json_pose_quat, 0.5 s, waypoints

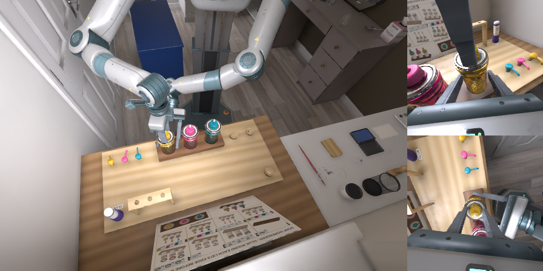R 584 -225 1000, 0 0 -100, -100 9 0, 47. L 584 -226 906, 84 -9 -53, -11 -99 -1, 75. Base. Camera 961 -114 1656, -49 6 -87, 2 100 5
{"right": {"position": [0.584, -0.225, 1.000], "rotation": [0.000, -0.675, 0.737, 0.000], "gripper": 0.047}, "left": {"position": [0.584, -0.226, 0.906], "rotation": [0.024, 0.874, -0.050, 0.483], "gripper": 0.075}, "base": [0.000, 0.000, 0.000]}

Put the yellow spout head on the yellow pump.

{"right": {"position": [0.585, -0.236, 1.031], "rotation": [0.005, -0.706, 0.708, -0.006]}, "left": {"position": [0.555, -0.223, 0.925], "rotation": [0.023, 0.874, -0.048, 0.483], "gripper": 0.082}}
